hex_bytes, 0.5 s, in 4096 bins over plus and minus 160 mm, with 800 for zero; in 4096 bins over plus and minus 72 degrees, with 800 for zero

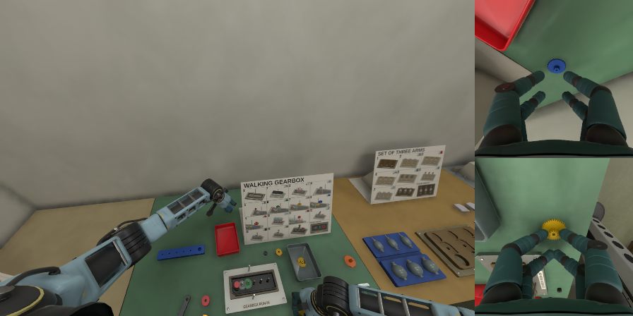R 217 759 68, -18 98 -3, 13 0 -99, 15, tips 18 -16 131, 19 16 132, -19 6 130, -19 -6 130. L -53 708 453, 23 93 29, -81 1 59, 27, tips 18 21 131, 19 -21 131, -19 -22 131, -19 22 131. Base. Camera 780, 0 66 76, 100 0 0

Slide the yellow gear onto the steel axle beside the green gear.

800800800800800800FE88008008008008008008008008008008008007808268EA7B07CF744C29800800800800800800800800800800800800800800800
